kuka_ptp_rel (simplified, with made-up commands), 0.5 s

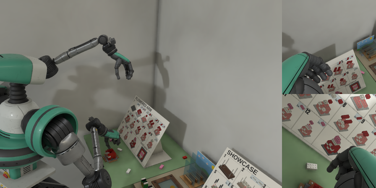R joints 19 26 -36 121 -10 -98 66, 462 -156 74, 10 -3 -99, 87 -49 10, 25, tips 15 19 125, 15 74 125, 6 43 74, -10 41 66, -21 40 59. L joints 125 -11 -81 36 111 -79 26, 509 -197 499, -27 -22 -94, -82 57 10, 45, tips 15 -17 124, 21 -77 125, 4 -77 125, -13 -77 122, -28 -80 109. Torso joints 267. Base. Camera -427 -862 878, 79 47 -38, 52 -85 3

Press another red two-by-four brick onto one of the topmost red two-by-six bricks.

R: PTP_REL {A1 -0.71, A2 0.81, A3 -0.71, A4 -2.46, A5 0.06, A6 3.14, A7 1.62}
R: GRIP(25.2)
L: PTP_REL {A1 -0.06, A2 -1.76, A3 0.06, A4 -3.38, A5 0.14, A6 -0.55, A7 -1.60}
L: GRIP(45.1)
